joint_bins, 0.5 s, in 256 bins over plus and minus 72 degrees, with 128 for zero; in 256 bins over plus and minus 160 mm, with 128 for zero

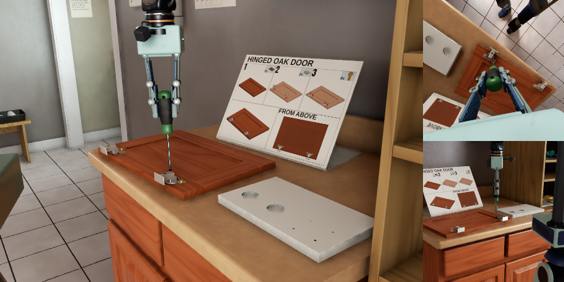R joints -16 17 20 105 -8 60 -33, 407 239 189, 0 -2 -100, -95 30 -1, 31. Torso joints 407. Base. Camera 319 -657 378, 20 93 -29, 98 -22 -3

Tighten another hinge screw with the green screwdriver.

114 128 111 127 134 128 233 42 128 128 128 128
